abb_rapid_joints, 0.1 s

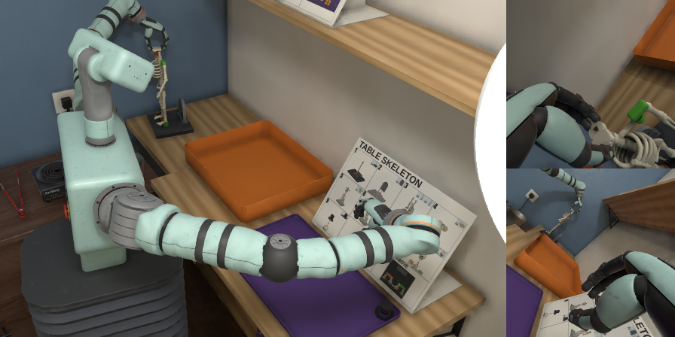R joints 76 62 -63 44 -62 113 53, 557 -298 263, 0 50 -87, 0 87 50, 25, tips 13 21 105, 17 58 105, 4 58 105. L joints -18 98 44 45 140 -103 -12, 303 739 333, 0 0 -100, -100 2 0, 28, tips 12 -16 105, 18 -57 105, 4 -57 105. Torso joints 293. Base. Camera -21 -1072 1059, 30 76 -57, 94 -35 2
T_ROB_R: MoveAbsJ [76.5,61.8,-63.3,44.2,-61.6,112.7,53.4], vmax, fine, tool0;
T_ROB_R: g_MoveTo 25.2;
T_ROB_R: Set_thumb [12.8,20.5,104.8];
T_ROB_R: Set_index [17.4,58.2,105.1];
T_ROB_R: Set_middle [3.8,58.5,105.4];
T_ROB_L: MoveAbsJ [-17.7,98.3,43.5,44.8,139.7,-103.2,-12.0], vmax, fine, tool0;
T_ROB_L: g_MoveTo 28.5;
T_ROB_L: Set_thumb [12.1,-15.8,104.7];
T_ROB_L: Set_index [18.3,-56.8,105.2];
T_ROB_L: Set_middle [3.9,-56.9,105.3];
Set_torso [293.2];
Set_base [0.0,0.0,0.0];

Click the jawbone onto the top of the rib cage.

T_ROB_R: MoveAbsJ [76.4,61.8,-63.2,44.3,-61.5,112.6,53.5], vmax, fine, tool0;
T_ROB_R: g_MoveTo 25.1;
T_ROB_R: Set_thumb [12.9,20.4,104.8];
T_ROB_L: MoveAbsJ [-16.4,99.1,40.2,43.9,140.0,-100.9,-13.5], vmax, fine, tool0;
T_ROB_L: g_MoveTo 13.5;
T_ROB_L: Set_thumb [13.7,-30.0,101.6];
T_ROB_L: Set_index [17.6,-48.6,103.1];
T_ROB_L: Set_middle [3.8,-52.0,103.8];
Set_base [0.0,-0.2,0.0];
